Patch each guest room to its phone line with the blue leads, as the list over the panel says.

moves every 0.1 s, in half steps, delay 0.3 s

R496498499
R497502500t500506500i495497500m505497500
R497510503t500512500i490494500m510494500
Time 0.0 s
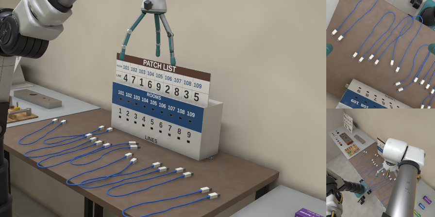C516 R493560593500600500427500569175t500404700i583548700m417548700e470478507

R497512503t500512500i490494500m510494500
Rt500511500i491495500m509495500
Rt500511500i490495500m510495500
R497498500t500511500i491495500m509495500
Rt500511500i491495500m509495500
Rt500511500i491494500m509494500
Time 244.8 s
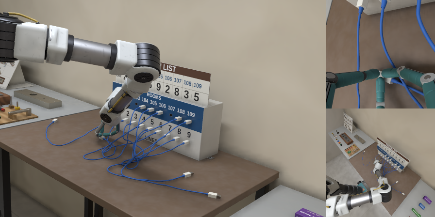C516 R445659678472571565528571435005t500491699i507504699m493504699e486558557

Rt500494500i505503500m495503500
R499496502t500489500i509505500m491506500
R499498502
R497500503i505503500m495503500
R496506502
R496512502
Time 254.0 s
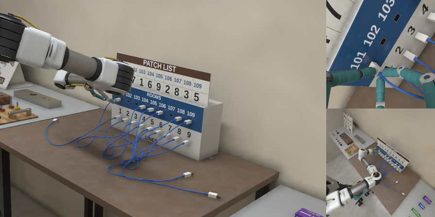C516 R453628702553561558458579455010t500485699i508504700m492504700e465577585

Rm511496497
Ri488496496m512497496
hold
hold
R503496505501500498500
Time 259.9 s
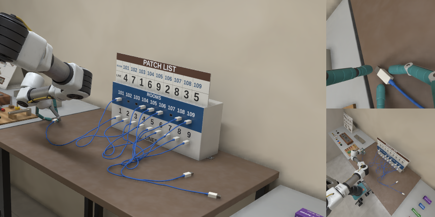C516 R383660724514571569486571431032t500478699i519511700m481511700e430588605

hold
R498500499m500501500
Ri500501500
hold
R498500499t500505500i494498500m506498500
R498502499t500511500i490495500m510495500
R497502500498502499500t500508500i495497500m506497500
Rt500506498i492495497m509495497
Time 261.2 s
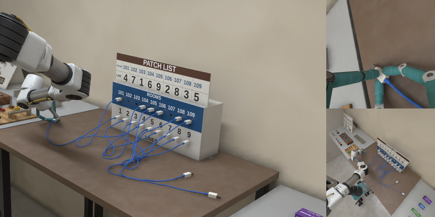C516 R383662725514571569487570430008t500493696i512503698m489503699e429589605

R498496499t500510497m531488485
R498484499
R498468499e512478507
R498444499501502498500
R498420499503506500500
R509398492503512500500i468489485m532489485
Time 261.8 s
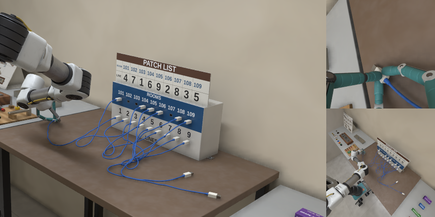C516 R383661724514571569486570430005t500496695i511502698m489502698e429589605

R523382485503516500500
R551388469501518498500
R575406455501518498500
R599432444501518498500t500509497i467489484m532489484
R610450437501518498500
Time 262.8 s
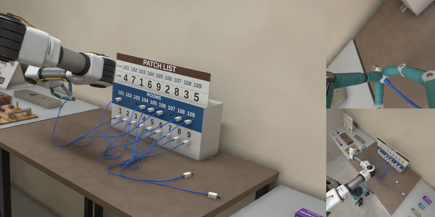C516 R407631712527569567475572436005t500496695i511503698m489503698e450576600

R617470435501518498500i466491484m534490484
R617472435501518498500
R617472435501518498500
R615472434501520498500t500507498i465490483m534491484
R616474437503520497500
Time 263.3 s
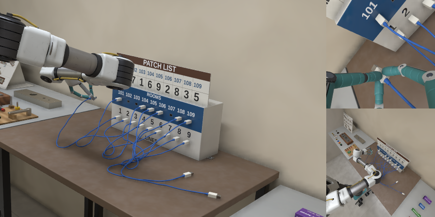C516 R432625698536568564467574441005t500496695i511503698m489503698e466573586

R616484442503520497500i466491484
R615498454504518498500t500506498
R600516475503518500500i465491483
R579530495501516498500m534491484
R551534510501512498500
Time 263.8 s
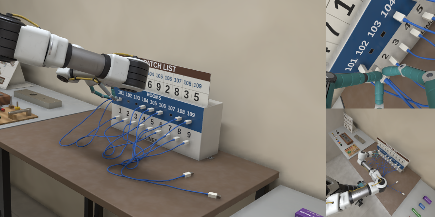C516 R457620685545566560461575447005t500496695i511503698m489503698e477571571

R529530516500508497500i466492484
R511518512t500505499m534492484
Ri465492484
hold
hold
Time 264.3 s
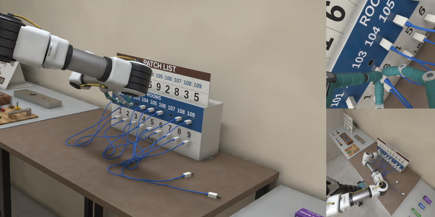C516 R471626684551565556456576452005t500496695i511503698m489503698e480572565

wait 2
Rt500504499
R494498501502500501500
hold
Rm535493484
Rt500504499
Ri465493483
Rt500503499
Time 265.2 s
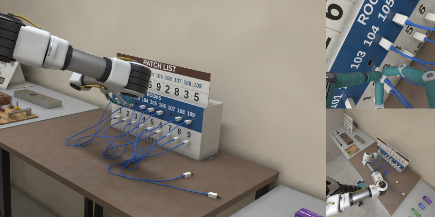C516 R471627685551565556456576452005t500496695i511503698m489503698e479573566

R499496502
R502496504503502497500
R504496508504504495500
R504498511504506495500
R506498512i464493483
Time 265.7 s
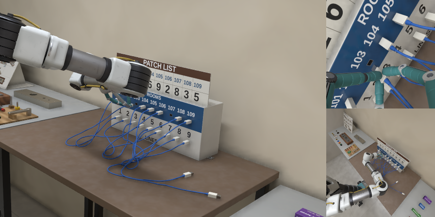C516 R471627685551565556456576452005t500496695i511503698m490504698e479573565

R509498515
R513498513501502498500t500502500
R514496514
R511496514
R516494515501500498500
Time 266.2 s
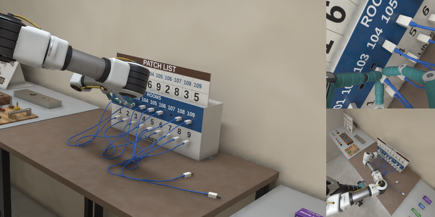C516 R473627687554563556456578455005t500496695i511503698m490504698e478574567

R519496518t500501500m535493483
R519494518
R517496517501502498500
R516496515i464491483
R509496508
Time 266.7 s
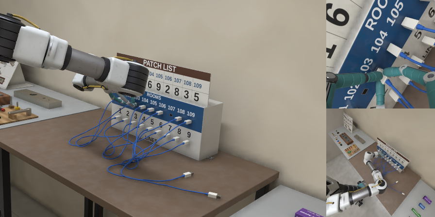C516 R475626689554563556456578455006t500497695i511506698m489506698e478573568

R498498499501500498500m535490484
R489500494500498500500
R488500493
hold
R491498495m536491483
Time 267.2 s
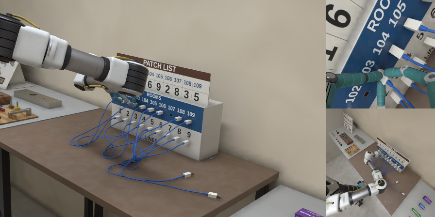C516 R476626690554562556456578455006t500497696i510507698m489507698e477573569

hold
hold
R486484486t500501500i482495493m518495493
R480472474t500501500i500500501m501500500e512482489
R484458446t500499500i501501500m500501500e523478465
R496452419500502500500t500498500i501502500m499502500
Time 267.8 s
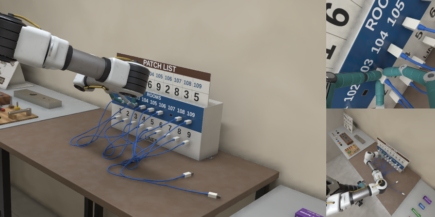C516 R476627690554563556456578455006t500495696i511505698m489505698e478574568

R523466395499510502500t500493501i504503500m496503500
R548482384499518502500t500488502i507505501m493505501
R563494378499526502500t500488502
R568502378499532502500t500491502i504503501m497503501
R570506379497534503500
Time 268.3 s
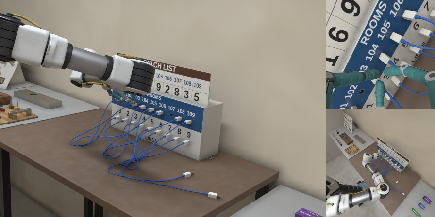C516 R476620676555563555455578456014t500490697i513507698m486507698e482570560

R572512380497534503500m499501501
R573516382497534503500t500499500e515496409
R572520380499534502500e512494409
R571520380499534502500
R573522382499534502500
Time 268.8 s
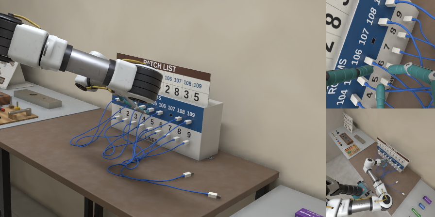C516 R491621650564565542445576466030t500479699i519510699m481511699e487571542

R573522382499534504500
R573522382499534504500
R574520380499534502500
R573522382499534502500
R572530383499534502500
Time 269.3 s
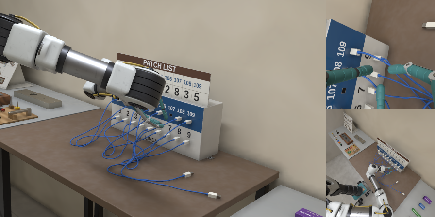C516 R507626625570566525437575480031t500478699i519510699m481511700e488570524

R571538385497534503500e490486427
R569550386497534503500e489486434
R570554389497532503500
R568558391500532503500
R567560392500534503500
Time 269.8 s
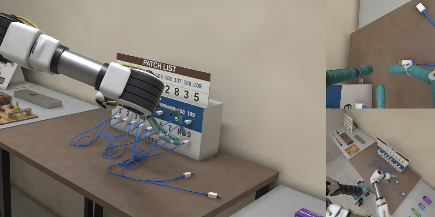C516 R523633600573568508432573495031t500478699i519510699m481511700e487568508

R567562392500534503500
R567564395497534503500
R559562409497530503500
R548556425499528502500
R533546447499524502500
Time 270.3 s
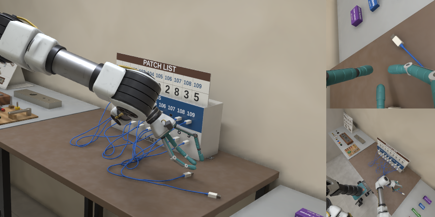C516 R537646576571570491431572511031t500478699i519510699m481511700e484567497

R521536465499520502500
R510520482
R502508494500506500500
hold
hold
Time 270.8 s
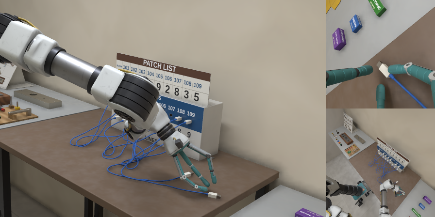C516 R546657562567571477433571522031t500478699i519510699m481511700e483569496

hold
R505504497500502500500
R512510494500504500500
R515516494
R510516498
R504514498
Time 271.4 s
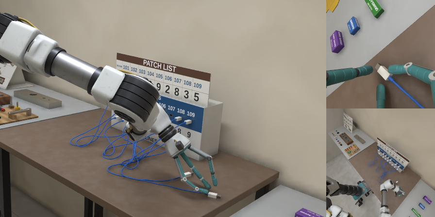C516 R547658562566571476433571524031t500478699i519510699m481511700e483570497

R500510500
hold
hold
hold
R497500500500502500500t500502500i498499500m503499500
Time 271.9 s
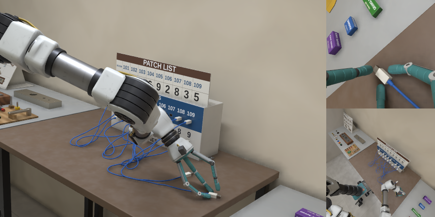C516 R549661561566571475434571525031t500478699i519510699m481511700e483571498

R497502500t500508500i493496500m507496500e503496505
Rt500504500i498499500m502499500
Rt500507498i491495497m509495497
Rt500515494i480489492m520489492
Rt500523491i470483486m530483486
Rt500519492i470486486m530486486
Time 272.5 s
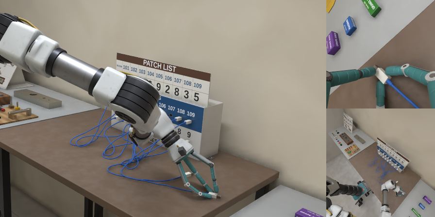C516 R549662561566571474434571525019t500484699i514508699m486507699e484571499

Rt500513495i470487486m530487486
hold
Ri469487485m531487485
Ri469488485m531488485
R498496499t500511496
hold
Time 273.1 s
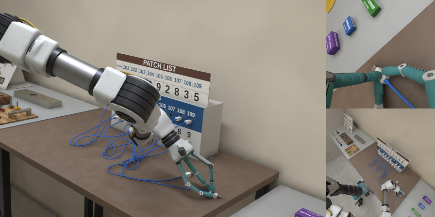C516 R549662561566571474434571525005t500496695i511503698m489502698e484571499

hold
R497482500
R497468500501498498500
R496440499501492498500i468489485m532489485
R494418501501486498500
R488394508501476498500
R480382525500468497500t500507498i467490485m533491485
R466390552500462497500t500507497i472489487m528490487
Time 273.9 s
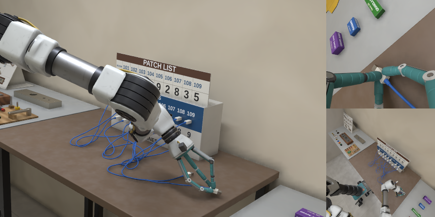C516 R549657561567571476434571524005t500496695i511503698m489503698e484569497

R450410578500460497500t500502499m526496489
R439434600500460497500t500502501i476489489m517499495
R433452611500462497500t500498503i480491491m513502497
R441468599500466497500t500483508i505505503m487513508e512502530
R458480564501478498500t500481509i505505503m487513507
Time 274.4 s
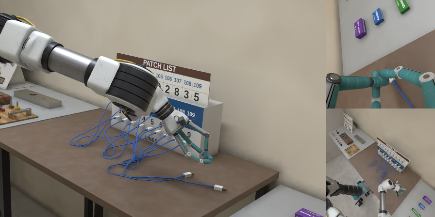C516 R544636571571570493431572508003t500510689i504500696m502490691e482561489

Rt500482509m489512506
Rt500486506
Rt500495502m502505500
R497496500t500497501i501501500m500504501
R487488500t500493501i506504500m495506501
